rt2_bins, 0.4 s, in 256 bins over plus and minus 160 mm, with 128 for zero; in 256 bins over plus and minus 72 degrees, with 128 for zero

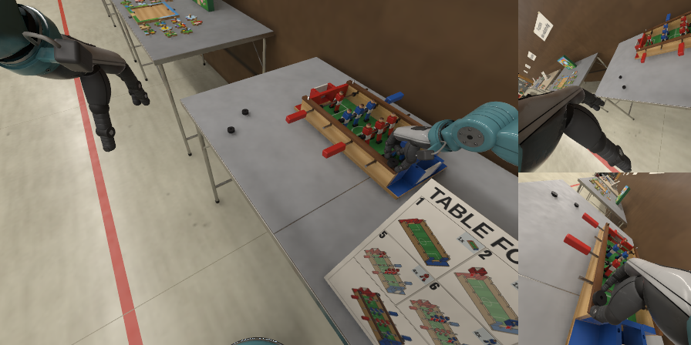R 601 -315 96, -1 -1 -100, 96 28 -1, 20, tips 15 23 124, 15 72 126, 6 43 74. L 447 244 319, -3 0 -100, -100 0 3, 96, tips 15 12 123, 21 -106 124, 4 -106 125. Base. Camera 161 6 555, 63 5 -77, 8 -100 0

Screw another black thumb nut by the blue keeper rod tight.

0 128 128 128 128 128 184 204 128 128 128 128 128 128 128 128 128 128 128 128 128 128 128 0 128 128 128 128 128 128 128 128 128 128 128 128
